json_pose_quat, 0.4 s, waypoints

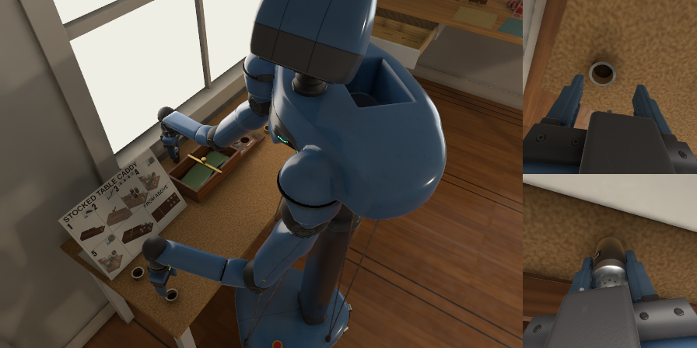R 426 -626 814, 0 0 -100, -33 -94 0, 41. L 471 48 847, 0 0 -100, -42 -91 0, 67. Base. Camera 281 687 2050, -14 -66 -74, -98 19 1
{"right": {"position": [0.426, -0.626, 0.814], "rotation": [0.000, -0.985, 0.170, -0.002], "gripper": 0.041}, "left": {"position": [0.471, 0.048, 0.847], "rotation": [0.001, -0.976, 0.217, -0.002], "gripper": 0.067}, "base": [0.000, 0.000, 0.000]}

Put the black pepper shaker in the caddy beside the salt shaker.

{"right": {"position": [0.424, -0.626, 0.827], "rotation": [0.000, -0.986, 0.165, -0.002], "gripper": 0.001}, "left": {"position": [0.471, 0.049, 0.847]}}
